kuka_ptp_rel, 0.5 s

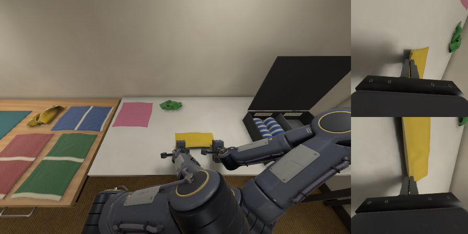R joints 38 34 31 147 -153 46 37, 385 -225 27, 64 1 -77, 77 1 64, 2. L joints -90 68 -46 127 23 -6 129, 383 -29 27, 64 0 -77, 77 1 64, 2. Torso joints 495. Base. Head 0 49. Camera 50 -2 687, 66 0 -75, 0 -100 0

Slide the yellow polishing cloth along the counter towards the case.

R: PTP_REL {A1 0.58, A2 0.20, A3 0.18, A4 0.25, A5 -0.94, A6 0.34, A7 0.39}
R: GRIP(17.1)
L: PTP_REL {A1 -0.17, A2 -0.01, A3 -0.06, A4 0.06, A5 0.06, A6 -0.03, A7 -0.01}
L: GRIP(17.2)
